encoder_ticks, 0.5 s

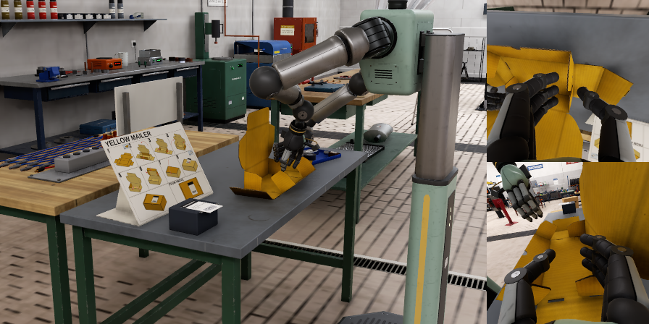R joints 45 32 -78 45 -49 66 98, 517 -115 99, -3 99 -14, 100 2 -7, 39, tips 0 -29 145, 23 28 147, 0 28 147, -23 30 147. L joints 63 44 -99 126 -57 -48 67, 399 105 121, 34 -19 -92, 2 98 -19, 28, tips 0 24 145, 23 -23 146, 0 -22 147, -23 -22 146. Torso joints 876. Base. Camera -502 2035 661, 48 -85 -24, -87 -49 0
2562,2416,1165,2562,1487,2800,3163,39,0,-29,145,23,28,147,0,28,147,-23,30,147,2767,2548,918,3482,1402,1501,2811,28,0,24,145,23,-23,146,0,-22,147,-23,-22,146,876,0,0,2048

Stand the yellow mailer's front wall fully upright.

2562,2404,1147,2536,1486,2818,3175,40,0,-30,145,23,28,147,0,28,147,-23,28,147,2750,2576,888,3485,1515,1435,2704,29,0,25,145,23,-23,146,0,-22,146,-23,-23,146,875,0,0,2048
